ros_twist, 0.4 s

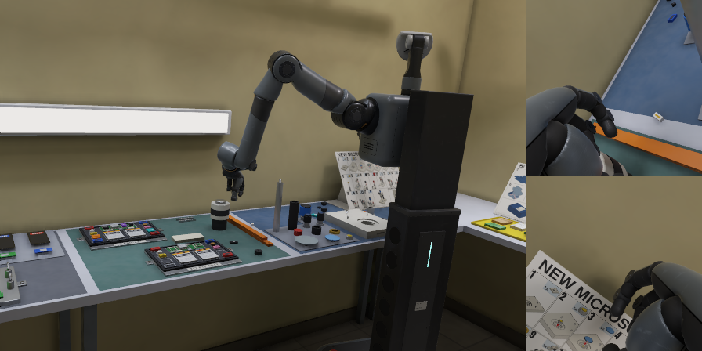R 587 -209 324, -1 0 -100, 98 22 -1, 16, tips 17 24 108, 26 69 109, 6 44 75, -13 40 67. L 286 541 136, 2 -2 -100, -91 42 -3, 23, tips 17 -19 108, 26 -74 109, 6 -44 75, -13 -40 66. Base. Camera -1288 1035 588, 91 -35 -21, -34 -94 8

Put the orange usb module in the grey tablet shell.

right_twist: {linear: {x: 0.000, y: 0.000, z: 0.000}, angular: {x: 0.00, y: 0.00, z: 0.00}}
right_gripper: {position: 0.016}
right_thumb: {thumb_x: 0.000, thumb_y: 0.000, thumb_z: 0.000}
right_index: {index_x: 0.000, index_y: 0.000, index_z: 0.000}
right_middle: {middle_x: 0.000, middle_y: 0.000, middle_z: 0.000}
right_ring: {ring_x: 0.000, ring_y: 0.000, ring_z: 0.000}
left_twist: {linear: {x: 0.115, y: -0.213, z: -0.003}, angular: {x: 0.01, y: -0.04, z: -0.59}}
left_gripper: {position: 0.023}
left_thumb: {thumb_x: 0.000, thumb_y: 0.000, thumb_z: 0.000}
left_index: {index_x: 0.000, index_y: 0.000, index_z: 0.000}
left_middle: {middle_x: 0.000, middle_y: 0.000, middle_z: 0.000}
left_ring: {ring_x: 0.000, ring_y: 0.000, ring_z: 0.000}
cmd_vel: {linear: {x: 0.000, y: 0.000}, angular: {z: 0.000}}
